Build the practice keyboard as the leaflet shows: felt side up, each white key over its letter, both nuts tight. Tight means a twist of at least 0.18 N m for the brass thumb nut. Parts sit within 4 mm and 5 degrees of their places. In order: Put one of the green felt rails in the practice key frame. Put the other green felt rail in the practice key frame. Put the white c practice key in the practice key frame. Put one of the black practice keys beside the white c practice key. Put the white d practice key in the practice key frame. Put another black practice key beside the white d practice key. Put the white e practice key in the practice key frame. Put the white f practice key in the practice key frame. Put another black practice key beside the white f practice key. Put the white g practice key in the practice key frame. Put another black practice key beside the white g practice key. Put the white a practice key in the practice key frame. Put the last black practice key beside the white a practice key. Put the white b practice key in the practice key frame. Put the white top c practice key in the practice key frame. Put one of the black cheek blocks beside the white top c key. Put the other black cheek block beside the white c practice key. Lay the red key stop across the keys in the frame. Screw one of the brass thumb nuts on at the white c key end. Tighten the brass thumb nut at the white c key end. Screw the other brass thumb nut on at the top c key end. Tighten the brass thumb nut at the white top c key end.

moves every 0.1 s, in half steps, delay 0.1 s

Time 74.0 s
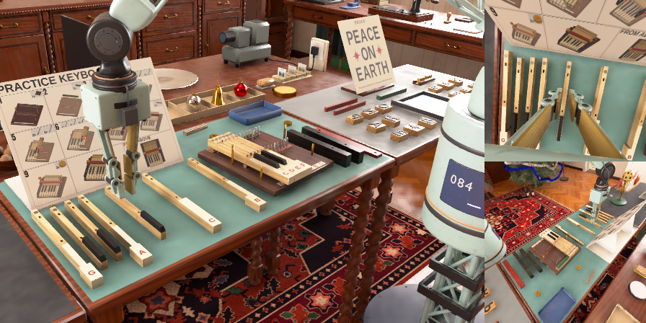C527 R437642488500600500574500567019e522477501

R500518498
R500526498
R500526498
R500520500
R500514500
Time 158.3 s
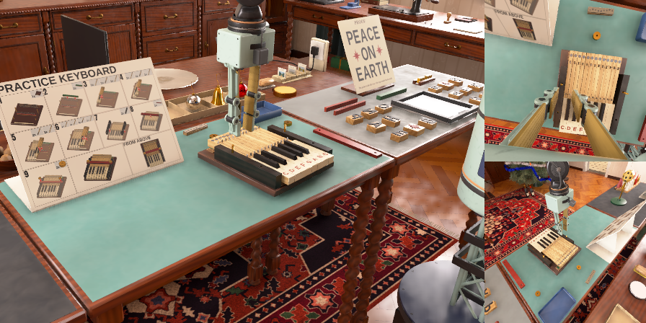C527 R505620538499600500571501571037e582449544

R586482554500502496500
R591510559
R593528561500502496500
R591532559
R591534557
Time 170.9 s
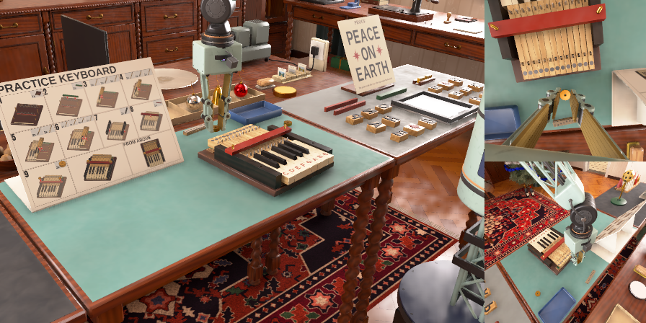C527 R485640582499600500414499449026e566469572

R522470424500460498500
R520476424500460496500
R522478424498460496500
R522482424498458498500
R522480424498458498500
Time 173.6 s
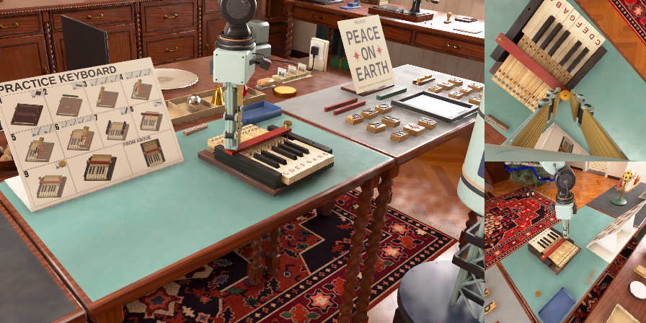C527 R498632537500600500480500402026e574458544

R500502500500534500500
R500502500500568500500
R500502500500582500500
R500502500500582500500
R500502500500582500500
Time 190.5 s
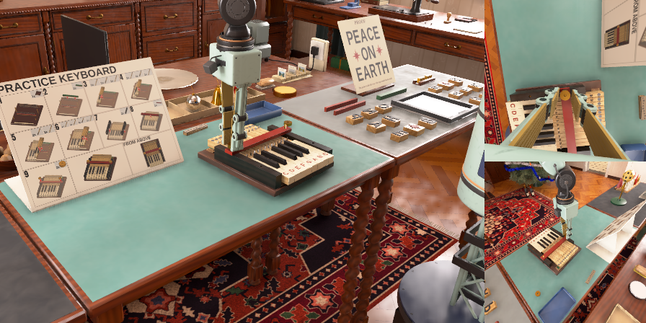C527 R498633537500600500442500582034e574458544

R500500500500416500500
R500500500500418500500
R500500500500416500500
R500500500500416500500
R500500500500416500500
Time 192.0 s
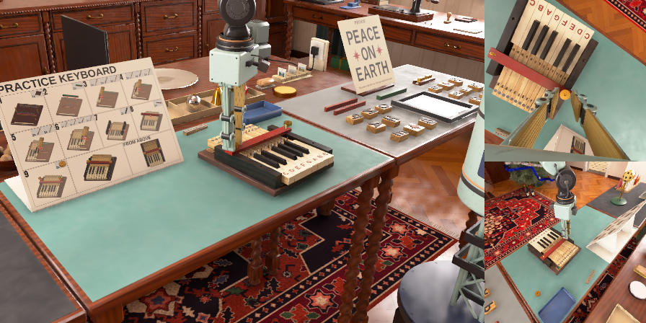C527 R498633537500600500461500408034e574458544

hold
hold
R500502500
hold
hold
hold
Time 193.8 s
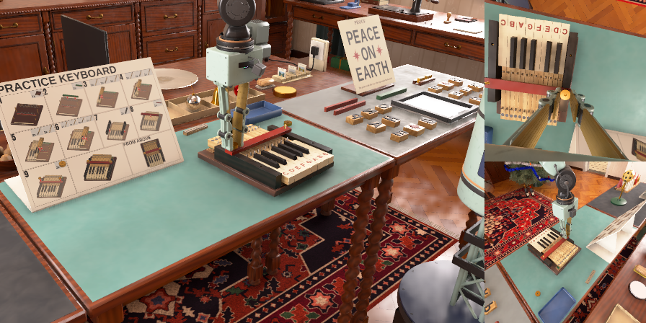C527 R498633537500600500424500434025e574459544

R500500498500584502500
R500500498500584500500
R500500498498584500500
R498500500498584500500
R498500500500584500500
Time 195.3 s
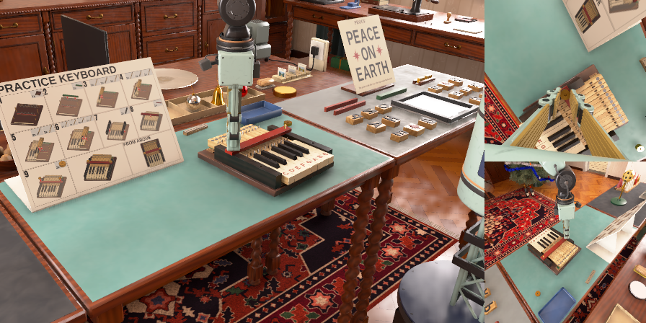C527 R498633537501600500501500600025e574459544

R498500500500584502500
R498500500500586500500
R498500500500586500500
R498500500500584500500
R498500500500582502500
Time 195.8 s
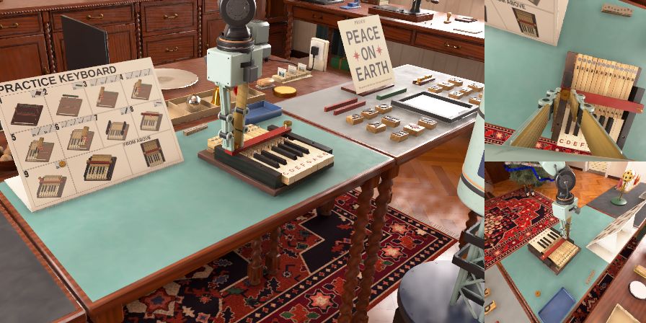C527 R498633537501600500570500571025e574458544

R498500502500584502500
R498500502500584500500
R498500502500584500500
R498500502500584500500
R498500502500584500500
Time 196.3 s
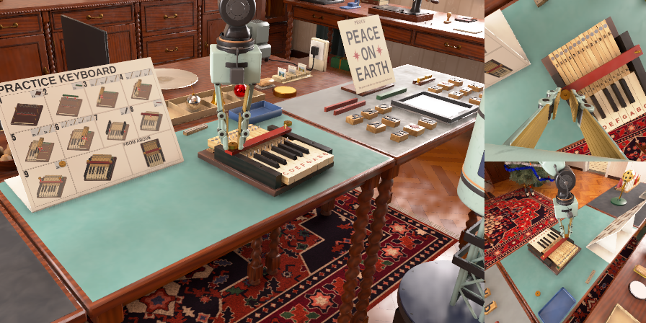C527 R498633537500600500600500504025e574458544

R498498502500584500500
R498498502500584500500
R500498502500584500500
R500498502500584500500
R500498502500584500500
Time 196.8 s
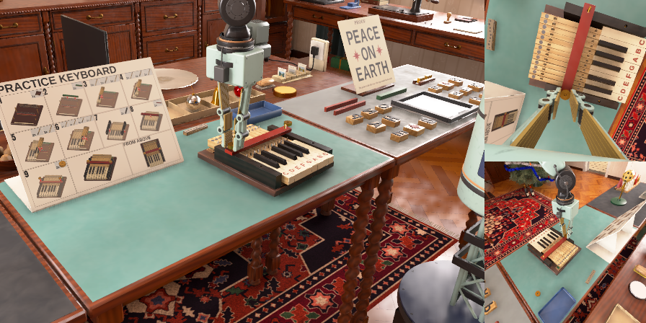C527 R498633537500600500575500434025e574458544

R500498502500580500500
R500498500500550500500
R500498500500520500500
hold
hold
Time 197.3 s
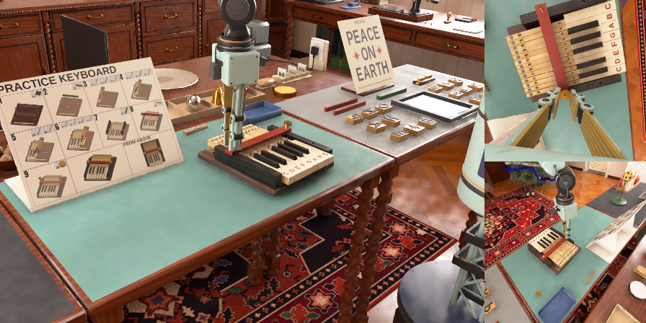C527 R498633537500600500537500407025e574458544

hold
hold
hold
R500496500
hold
hold
R500496500500500500510
R500496500500500500509
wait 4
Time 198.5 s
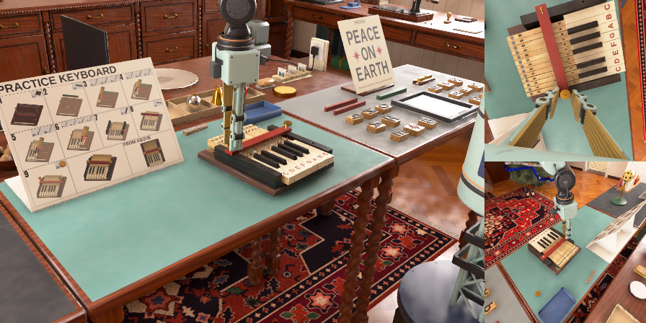C527 R498633537500600500537500407034e574458544

R500500500500480500500
R500502500500448500500
R500500500500424500500
R500500500500416500500
R500500500500416500500
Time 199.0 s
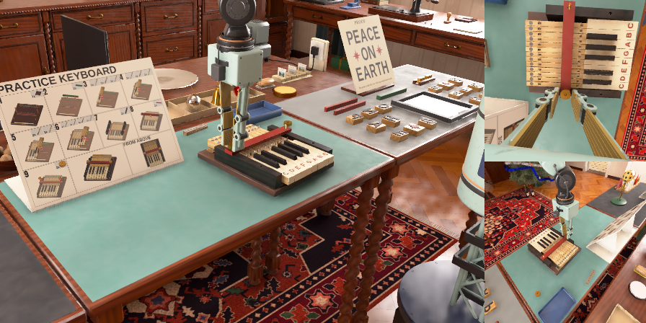C527 R498633537500600500570500429034e574458544

R500500500500416500500
R500500500500416500500
R500500500500416500500
R500500500500416500500
R500500500500416500500
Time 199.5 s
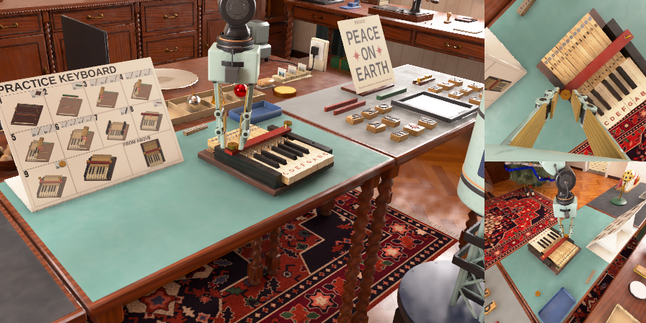C527 R498633537500600500600500497034e574458544

R500500500500416500500
R500500500500416500500
R500500500500416500500
R500500500500418500500
R500500500500418500500
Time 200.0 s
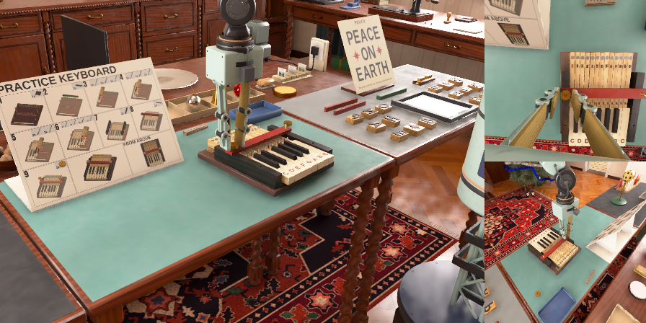C527 R498633537500600500574500567034e574458544

R500500500500416500500
R500500500500416500500
R500500500500416500500
R500500500500416500500
R500500500500416500500
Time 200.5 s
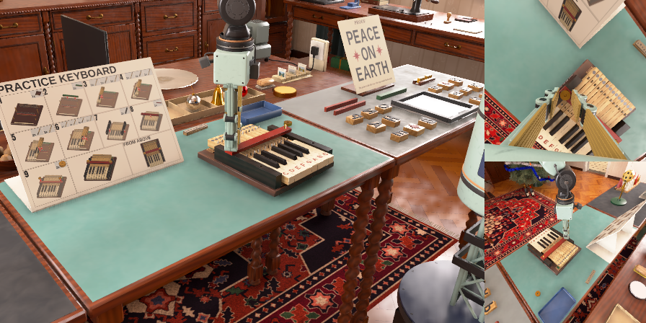C527 R498633537500600500508500600034e574458544

R500500500500416500500
R500500500500416500500
R500500500500416500500
R500500500500416500500
R500500500500416500500
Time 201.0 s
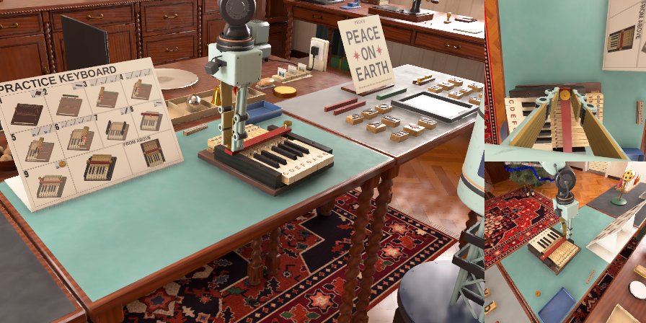C527 R498633537500600500436500577034e574458544

R500500500500416500500
R500500500500416500500
R500500500500416500500
R502500500500416500500
R500500500500416500500
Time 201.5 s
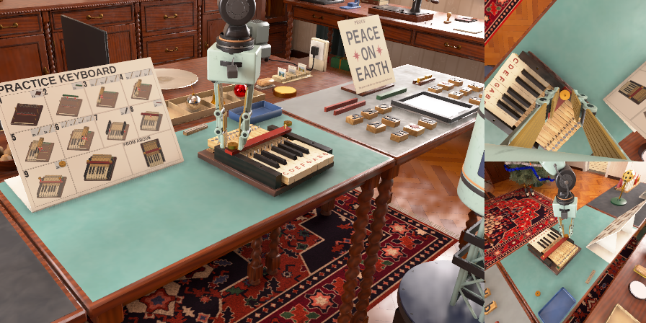C527 R498633537500600500401500512034e574458544

R500500500500416500500
R500500500500416500500
R500500500500416500500
R500500500500418500500
R500500500500416500500
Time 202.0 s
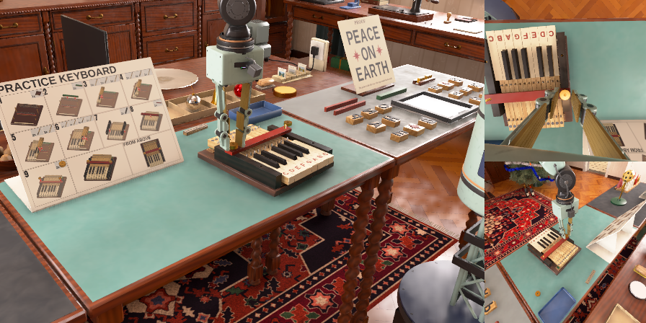C527 R498633537500600500420500440034e574458544

R500500500500416500500
R500500500500434500500
R500500500500468500500
hold
hold
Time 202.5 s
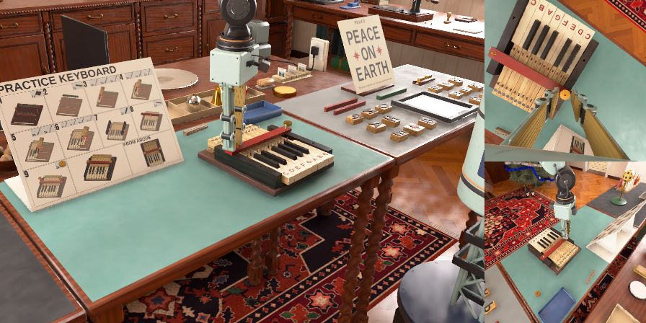C527 R498633537500600500462500408034e574458544

hold
hold
hold
R500502500
hold
hold
hold
R500500500500500500466
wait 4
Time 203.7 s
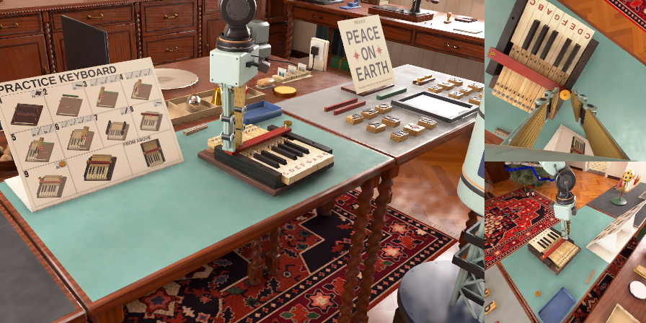C527 R498633537500600500461500408034e574458544

hold
hold
hold
R500500500498504500500
R500500500498532500500
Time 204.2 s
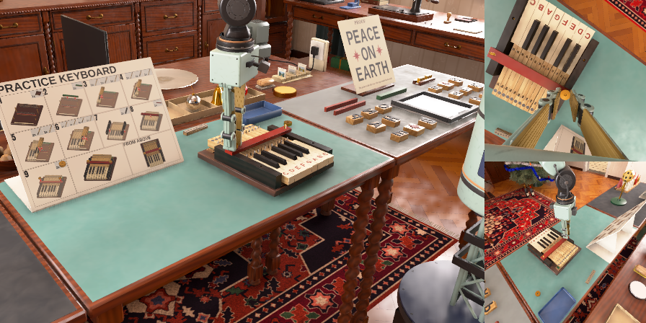C527 R498633537500600500461500408025e574458544

R500500500500564500500
R500500500500582500500
R500500500500584500500
R500500500500584500500
R500500500500584500500
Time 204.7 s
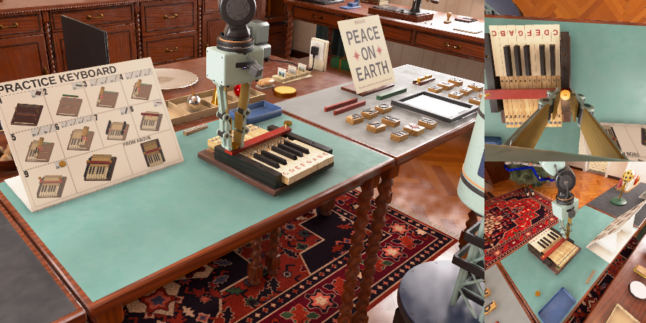C527 R498633537500600500415500447025e574458544

R500500500500584500500
R500500498500584500500
R498500498500586500500
R498500498500584500500
R498500500500584500500
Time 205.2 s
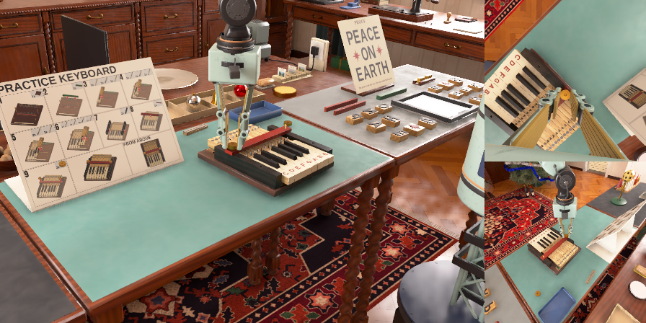C527 R498633537500600500402500521025e574458544

R498500500500584500500
R498500500500584500500
R498500498500584500500
R498500498500584500500
R498500500500584500500
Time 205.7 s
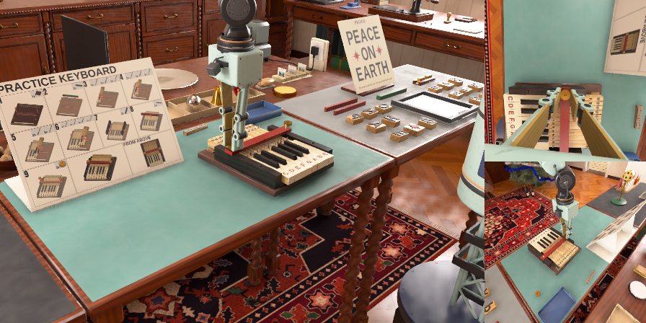C527 R498633537500600500444500583025e574458544

R498500500500584500500
R498500500500584500500
R498500500500584500500
R498498500500584500500
R498498500500584500500
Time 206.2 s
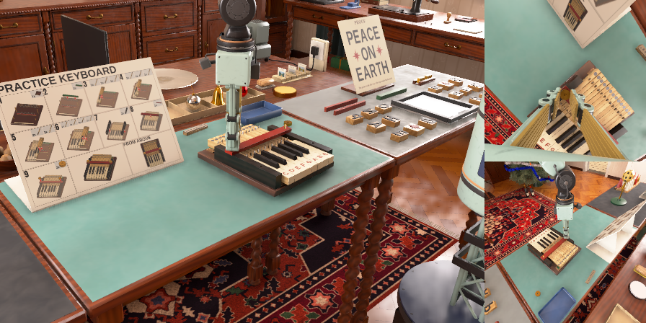C527 R498633537500600500516500599025e574458544

R498498500500584500500
R498498500500584500500
R498498500500584500500
R498498500500584500500
R498498500500584500500
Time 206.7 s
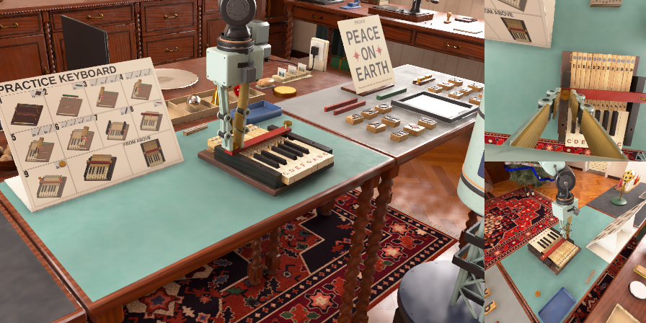C527 R498633537500600500580500560025e574458544

R498498502500584500500
R498498502500584500500
R498498502500584500500
R498498500500584500500
R498498500500584500500
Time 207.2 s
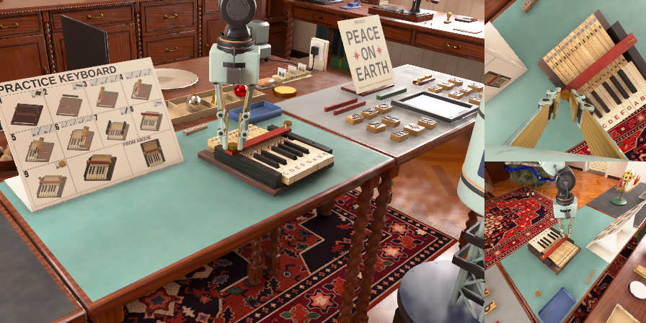C527 R498633537500600500599500488025e574458544

R498498502500584500500
R498498502500584500500
R500498502500584500500
R500498500500584500500
R500498500500578500500
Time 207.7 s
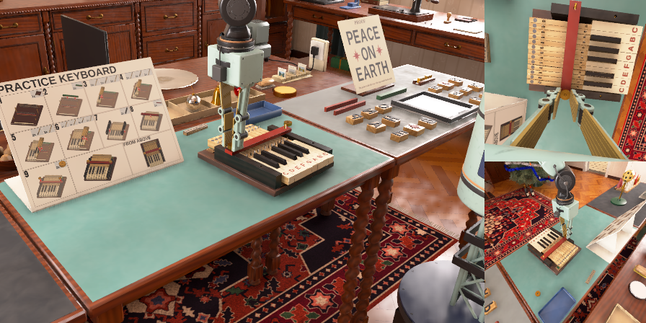C527 R498633537500600500564500423025e574458544

R500498500500550500500
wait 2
R500498500500500500500
hold
R500498500500500500510
R500498500500500500509
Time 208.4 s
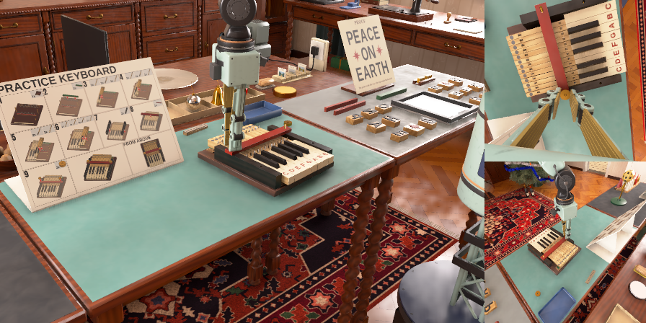C527 R498633537500600500538500407025e574458544

hold
hold
R500500500500494500500
R500500500500466500500
R500500500500436500500
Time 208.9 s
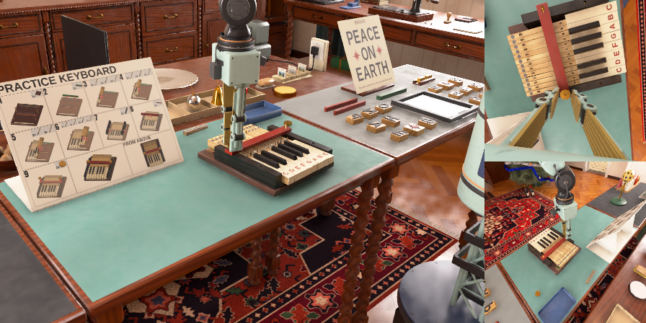C527 R498633537500600500541500409034e574458544

R500502500500420500500
R500502500500416500500
R500500500500416500500
R500498500500416500500
R500500500500418500500
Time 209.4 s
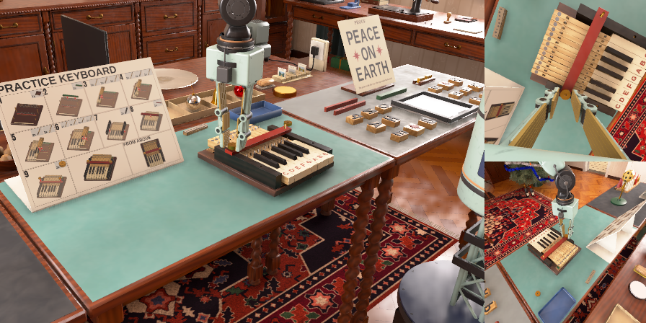C527 R498633537500600500591500459034e574458544

R500500502500418500500
R500500502500418500500
R500500500500416500500
R500500498500416500500
R500500500500416500500
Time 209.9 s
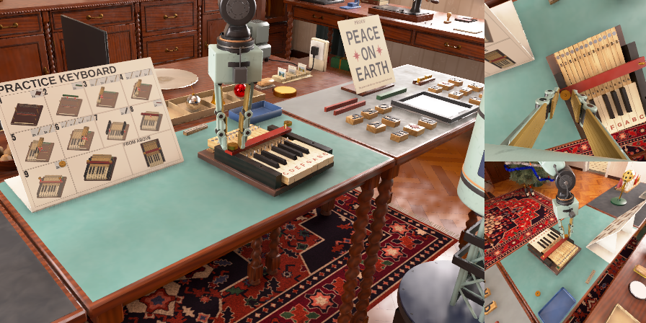C527 R498633537500600500594500533034e574458544

R500500500500418500500
R500500500500418500500
R500500500500418500500
R500500500500418500500
R500500500500416500500
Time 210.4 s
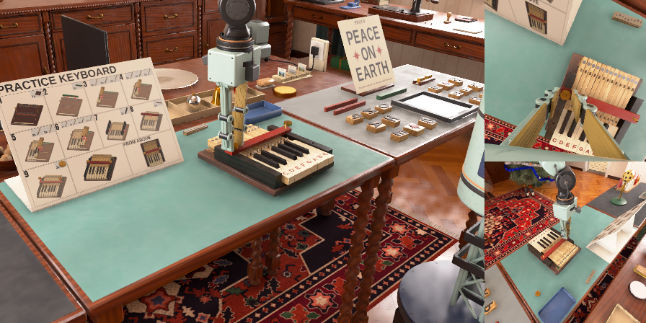C527 R498633537500600500547500589034e574458544

R500500500500416500500
R500500500500418502500
R500500500500418502500
R500500500500418500500
R500500500500416500500
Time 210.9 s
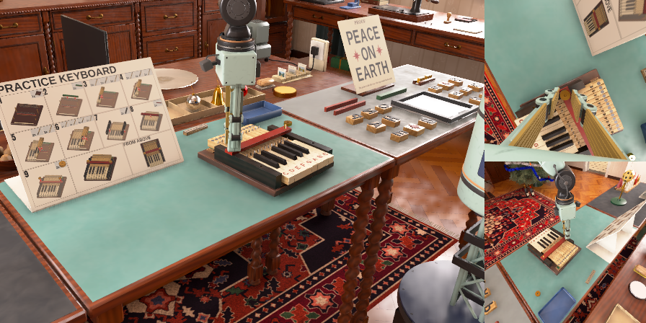C527 R498633537500600500473500596034e574458544

R500500500500416500500
R500500500500416500500
R500500500500418500500
R500502500500424500500
R500500500500450500500
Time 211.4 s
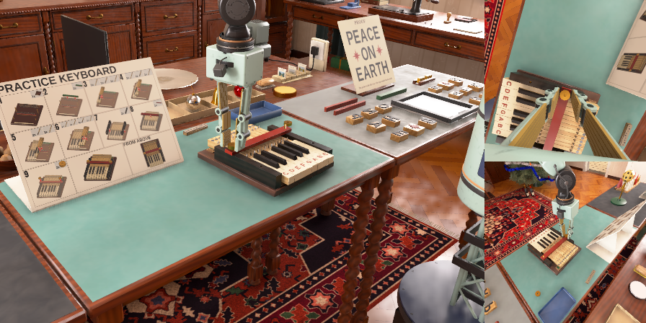C527 R498633537500600500415500552034e574458544

hold
hold
hold
R500500500500500500487
hold
hold
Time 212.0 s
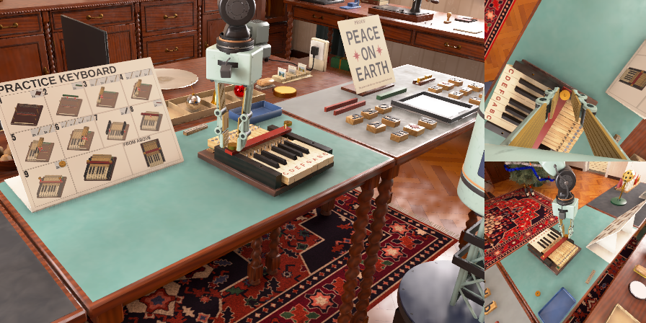C527 R498633537500600500408500538034e574458544

hold
hold
hold
R500500500502520502495
R500500500502552502500
R500500500500576500500
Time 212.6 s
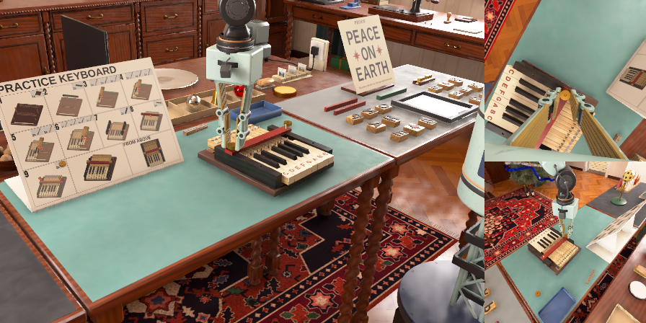C527 R498633537500600500410500543025e574458544

R498500500498584500500
R498500500498584500500
R500500500500586500500
R500500500500586500500
R500500500500584500500
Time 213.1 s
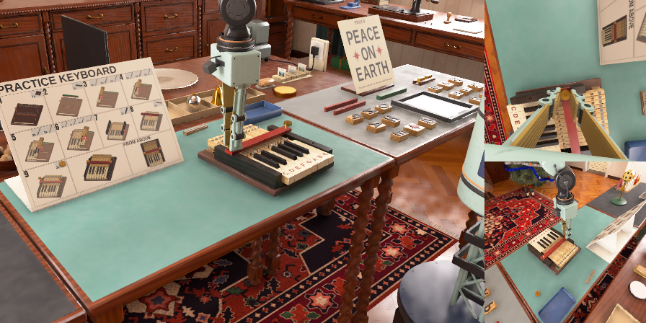C527 R498633537500600500461500592025e574458544

R500500500500584500500
R500500500500586500500
R500500500500586500500
R500500500500584500500
R500500500500584500500
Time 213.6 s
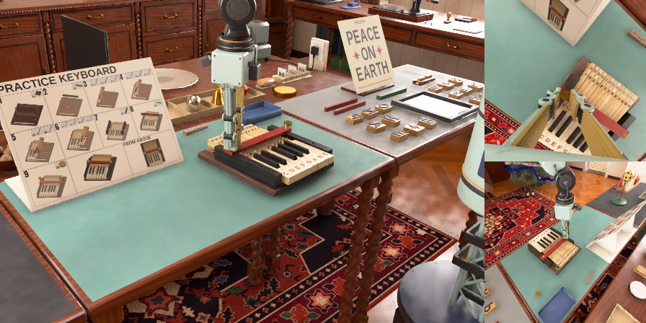C527 R498633537500600500537500593025e574458544

R500500500500584500500
R500500500500586500500
R500500500500586500500
R500500500500584500500
R498500500500584500500
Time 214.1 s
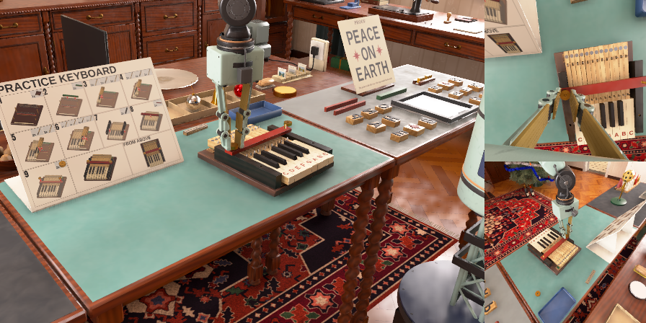C527 R498633537500600500591500541025e574458544

R498500500500584500500
R498500500500586500500
R498500500500586500500
R498500500500584500500
R498500500500584500500
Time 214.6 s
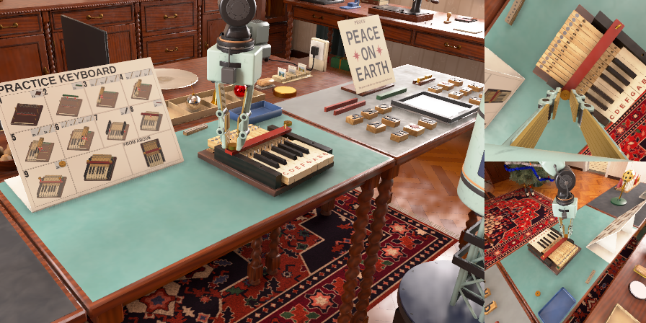C527 R498633537500600500594500466025e574458544

R498498500500586500500
R498498500500568502500
R498498500500534502500
hold
R498500500500502500500
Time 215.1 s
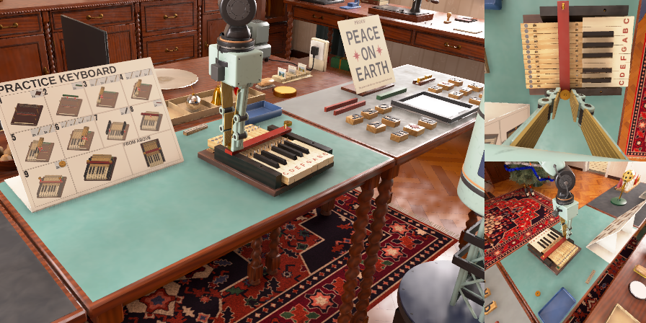C527 R498633537500600500558500419026e574458544

hold
hold
R498500500500500500510
hold
hold
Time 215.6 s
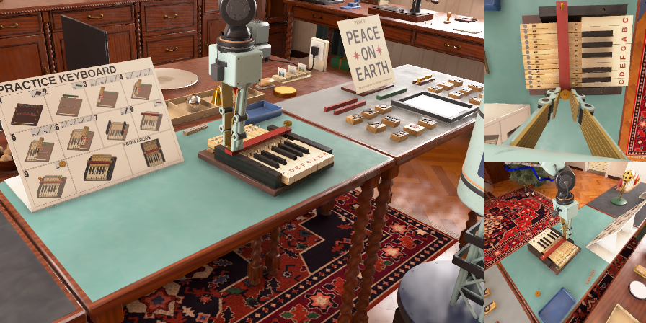C527 R498633537500600500558500419027e574458544

hold
R502486504500498500500
R507464510500492500500
R516450529500474500500
R528458552500448500500
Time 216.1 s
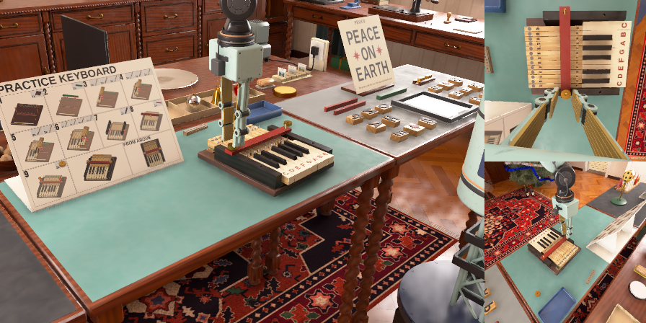C527 R498628538500600500561500421036e575456545

R538478571500432500500
R540494577500428498500
R540504577500428498500
R538512575500426498500
R540514575502426498500
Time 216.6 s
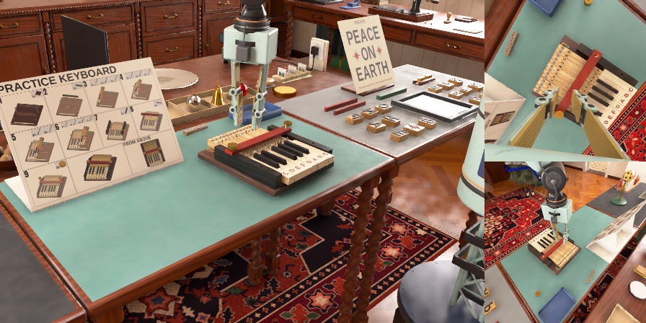C527 R508625556499600499595500470036e582448555

R540516575502428498500
R540518575502428500500
R540518575502428500500
R538518575504428500500
R540516575504428498500
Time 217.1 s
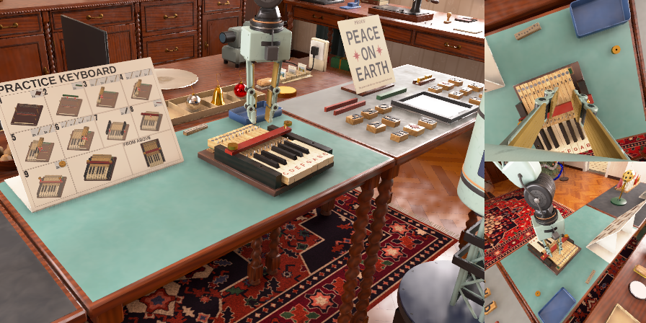C527 R518629576499600499594501535036e584447568

R540516575502426498500
R540518575502426498500
R540518575502428500500
R540518573504428500500
R540516575504428500500
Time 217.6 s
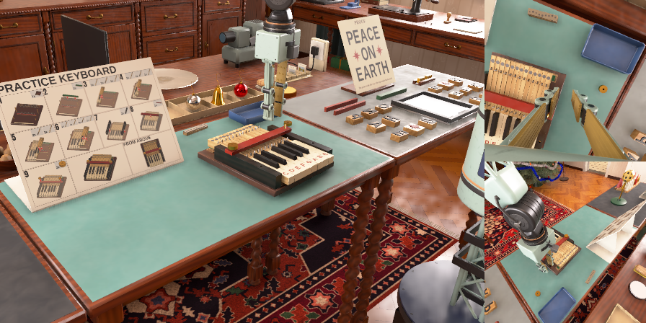C527 R528634595499600499552501585036e586447582

R538518575502428500500
R540520575502428498500
R540520575502428498500
R538522571504430500500
R531524560504442500500
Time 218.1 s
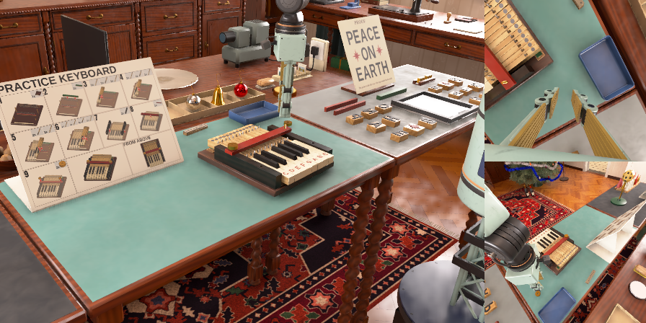C527 R538639615500600499490501599036e588449596

R523524540504460500500
R512518521502478500500
R505512510
R500506502
hold
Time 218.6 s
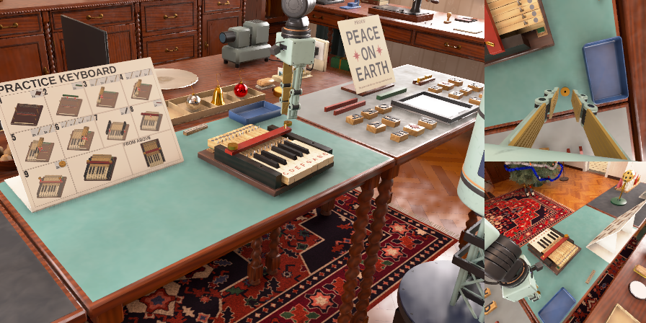C527 R543644623499600499464501593036e589452604

hold
hold
R500512498
R500522498
R500530500
